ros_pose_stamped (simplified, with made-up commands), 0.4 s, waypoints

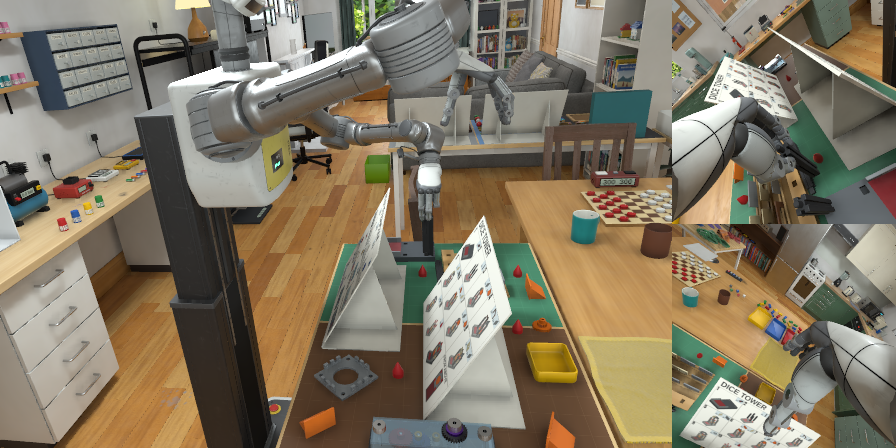R 562 8 527, 0 0 -100, 100 0 0, 104, tips 9 -10 133, 25 112 135, 7 113 135, -11 113 131. L 457 292 184, 0 -1 -100, -4 100 -1, 15, tips 16 -35 133, 25 -66 135, 7 -66 135, -11 -47 60. Base. Camera 460 -1066 769, -18 90 -40, 98 16 -8
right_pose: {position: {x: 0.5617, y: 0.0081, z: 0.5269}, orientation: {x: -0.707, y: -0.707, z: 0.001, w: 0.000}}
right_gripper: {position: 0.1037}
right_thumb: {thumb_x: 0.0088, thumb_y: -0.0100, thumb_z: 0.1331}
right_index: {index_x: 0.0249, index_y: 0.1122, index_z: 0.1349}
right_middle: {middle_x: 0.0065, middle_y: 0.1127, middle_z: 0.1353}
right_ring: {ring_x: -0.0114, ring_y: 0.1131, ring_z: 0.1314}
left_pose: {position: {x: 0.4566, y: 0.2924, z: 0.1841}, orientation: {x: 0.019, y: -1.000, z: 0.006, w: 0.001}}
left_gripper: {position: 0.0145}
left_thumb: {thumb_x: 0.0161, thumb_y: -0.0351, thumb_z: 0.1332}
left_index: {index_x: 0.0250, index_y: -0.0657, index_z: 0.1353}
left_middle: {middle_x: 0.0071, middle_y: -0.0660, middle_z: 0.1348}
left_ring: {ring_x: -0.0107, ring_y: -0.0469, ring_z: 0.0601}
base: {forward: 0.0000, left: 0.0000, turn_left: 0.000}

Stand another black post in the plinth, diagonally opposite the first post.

right_pose: {position: {x: 0.5622, y: 0.0076, z: 0.5267}, orientation: {x: -0.707, y: -0.707, z: 0.002, w: 0.000}}
left_pose: {position: {x: 0.3941, y: 0.3477, z: 0.1769}, orientation: {x: 0.001, y: -1.000, z: 0.009, w: 0.007}}
left_gripper: {position: 0.0000}
left_thumb: {thumb_x: 0.0166, thumb_y: -0.0532, thumb_z: 0.1272}
left_index: {index_x: 0.0235, index_y: -0.0559, index_z: 0.1321}
left_middle: {middle_x: 0.0060, middle_y: -0.0574, middle_z: 0.1312}
left_ring: {ring_x: -0.0106, ring_y: -0.0462, ring_z: 0.0604}
base: {forward: 0.0000, left: -0.0001, turn_left: 0.000}
